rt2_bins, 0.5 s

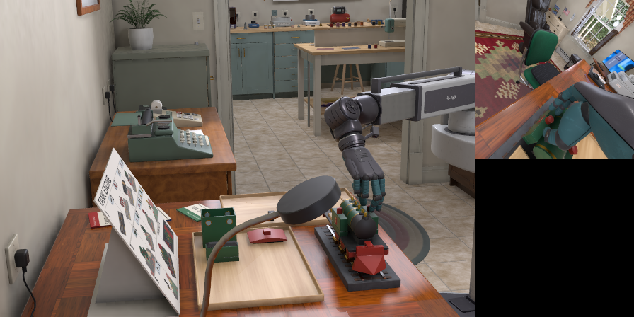R 555 368 143, 0 0 -100, -13 99 0, 32, tips 13 23 123, 24 70 123, 6 70 123, -9 32 78, -18 32 70. Base. Camera 1175 1698 659, -21 -94 -26, -97 23 -3

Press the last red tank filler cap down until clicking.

0 128 127 124 128 128 128 197 128 131 128 128 123 128 128 124 128 128 128 128 128 128 128 128 128 128
